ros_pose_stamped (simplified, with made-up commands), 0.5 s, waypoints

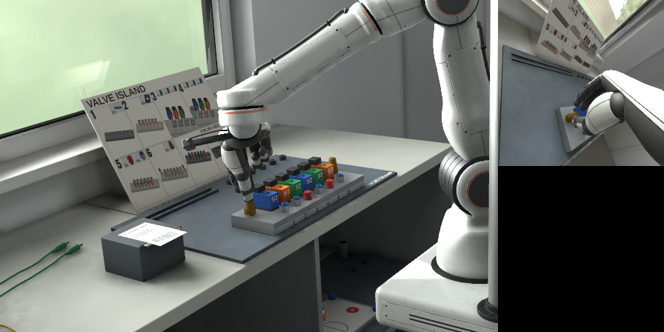R 509 149 100, 6 -27 -96, 73 -65 23, 23, tips 21 44 176, 34 89 178, 9 88 178, -14 58 93, -31 55 85. Base. Camera -564 1422 656, 61 -74 -29, -78 -62 -8
pose: {position: {x: 0.5090, y: 0.1491, z: 0.0996}, orientation: {x: 0.907, y: 0.397, z: -0.028, w: 0.137}}
gripper: {position: 0.0229}
thumb: {thumb_x: 0.0213, thumb_y: 0.0444, thumb_z: 0.1762}
index: {index_x: 0.0335, index_y: 0.0888, index_z: 0.1783}
middle: {middle_x: 0.0089, middle_y: 0.0885, middle_z: 0.1779}
ring: {ring_x: -0.0141, ring_y: 0.0576, ring_z: 0.0933}
little: {little_x: -0.0306, little_y: 0.0550, little_z: 0.0848}
base: {forward: 0.0000, left: 0.0000, turn_left: 0.000}

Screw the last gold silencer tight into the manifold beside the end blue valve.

pose: {position: {x: 0.5066, y: 0.1474, z: 0.0995}, orientation: {x: 0.698, y: 0.708, z: -0.053, w: 0.099}}
gripper: {position: 0.0227}
thumb: {thumb_x: 0.0212, thumb_y: 0.0446, thumb_z: 0.1762}
index: {index_x: 0.0334, index_y: 0.0889, index_z: 0.1778}
middle: {middle_x: 0.0089, middle_y: 0.0884, middle_z: 0.1779}
ring: {ring_x: -0.0141, ring_y: 0.0576, ring_z: 0.0931}
little: {little_x: -0.0297, little_y: 0.0553, little_z: 0.0840}
